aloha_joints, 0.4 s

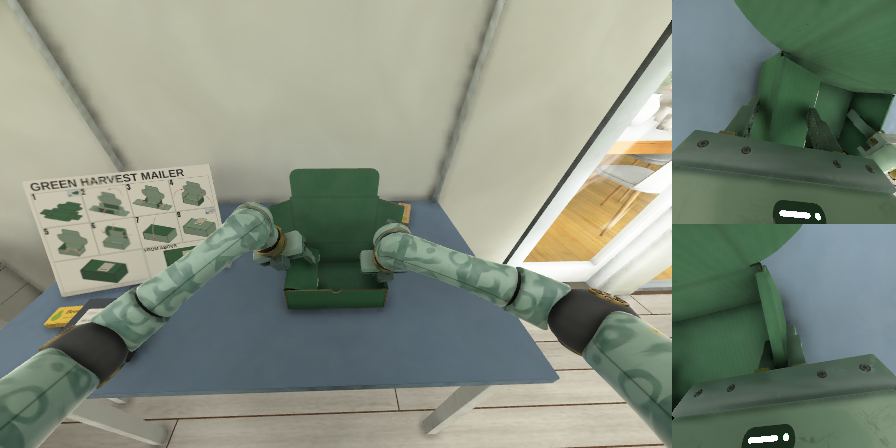R joints 71 27 -75 94 69 -95 92, 590 -116 25, 44 0 -90, 2 -100 0, 9. L joints 58 26 -48 97 79 -99 84, 582 99 70, 34 -31 -89, 1 -94 33, 65. Torso joints 258. Base. Head 0 39. Camera 183 0 524, 78 0 -63, 0 -100 0
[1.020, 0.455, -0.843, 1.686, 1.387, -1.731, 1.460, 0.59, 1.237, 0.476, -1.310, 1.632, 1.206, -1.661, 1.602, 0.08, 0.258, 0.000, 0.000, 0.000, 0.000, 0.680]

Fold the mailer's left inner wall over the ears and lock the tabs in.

[1.080, 0.377, -1.003, 1.608, 1.266, -1.919, 1.569, 0.14, 1.215, 0.471, -1.318, 1.610, 1.159, -1.615, 1.585, 0.00, 0.257, 0.000, 0.000, 0.000, -0.003, 0.682]
